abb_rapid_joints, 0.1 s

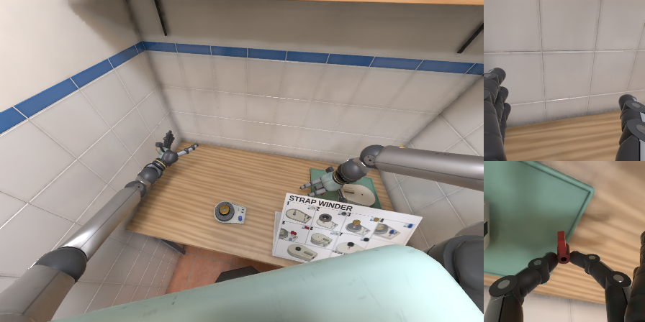R joints 84 80 -117 107 -45 -15 18, 442 -458 86, 24 1 -97, -5 100 0, 11, tips 0 -16 144, 23 89 140, 0 13 146, -23 90 139. L joints 30 33 -45 68 1 22 130, 763 171 205, 82 -58 3, -58 -81 -6, 126, tips 0 76 145, 23 -74 147, 0 -74 147, -23 -74 147. Torso joints 865. Camera 129 -16 767, 62 -11 -77, -18 -98 0
T_ROB_R: MoveAbsJ [83.9,80.3,-116.8,107.2,-45.4,-15.0,18.2], vmax, fine, tool0;
T_ROB_R: g_MoveTo 11.1;
T_ROB_R: Set_thumb [0.0,-16.0,144.4];
T_ROB_R: Set_index [23.0,89.2,139.7];
T_ROB_R: Set_middle [0.0,12.8,146.5];
T_ROB_R: Set_ring [-23.0,90.0,139.3];
T_ROB_L: MoveAbsJ [30.2,32.9,-44.7,67.7,0.7,21.8,130.3], vmax, fine, tool0;
T_ROB_L: g_MoveTo 126.1;
T_ROB_L: Set_thumb [0.0,75.7,144.9];
T_ROB_L: Set_index [23.0,-74.0,146.6];
T_ROB_L: Set_middle [0.0,-74.0,146.6];
T_ROB_L: Set_ring [-23.0,-74.0,146.6];
Set_torso [865.5];

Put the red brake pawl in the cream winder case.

T_ROB_R: MoveAbsJ [86.0,75.4,-116.0,107.5,-48.5,-14.4,19.0], vmax, fine, tool0;
T_ROB_R: g_MoveTo 0.0;
T_ROB_R: Set_thumb [0.0,-10.9,142.4];
T_ROB_R: Set_index [23.0,87.1,141.2];
T_ROB_R: Set_middle [0.0,3.9,143.5];
T_ROB_R: Set_ring [-23.0,88.0,140.3];
T_ROB_L: MoveAbsJ [30.3,32.8,-44.7,67.4,0.7,21.9,130.3], vmax, fine, tool0;
T_ROB_L: Set_thumb [0.0,75.8,144.9];
T_ROB_L: Set_index [23.0,-74.1,146.5];
T_ROB_L: Set_middle [0.0,-74.1,146.5];
T_ROB_L: Set_ring [-23.0,-74.1,146.5];
